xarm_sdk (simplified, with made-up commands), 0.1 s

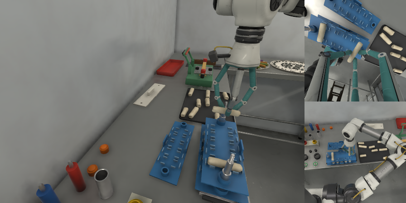R 435 -200 138, 0 0 -100, -1 -100 0, 22, tips 0 -18 199, 15 9 199, -15 8 199. Base. Camera 488 263 414, 35 -78 -52, -92 -40 -2
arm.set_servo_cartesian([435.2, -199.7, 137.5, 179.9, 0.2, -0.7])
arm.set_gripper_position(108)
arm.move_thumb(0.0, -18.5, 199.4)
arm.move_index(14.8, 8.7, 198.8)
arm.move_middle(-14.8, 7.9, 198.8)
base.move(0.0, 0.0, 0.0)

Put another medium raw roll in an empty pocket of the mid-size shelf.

arm.set_servo_cartesian([435.2, -196.6, 98.2, 180.1, -0.2, 4.6])
arm.set_gripper_position(37)
arm.move_thumb(0.0, -13.1, 197.8)
arm.move_index(12.2, 6.1, 197.9)
arm.move_middle(-12.4, 3.8, 197.8)
base.move(0.0, -0.1, 0.0)
